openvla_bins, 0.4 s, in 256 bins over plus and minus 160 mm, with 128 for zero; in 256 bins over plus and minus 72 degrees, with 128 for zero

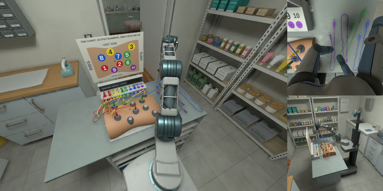R 173 -163 854, 0 70 71, 92 28 -28, 20, tips 0 -20 157, 124 0 138, 0 19 157, -124 0 138. Base. Camera 1568, 0 -70 -71

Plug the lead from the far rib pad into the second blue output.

163 149 103 128 166 168 31 128 128 128 128 128 128 128 128 128 127 128 127 128 128 128
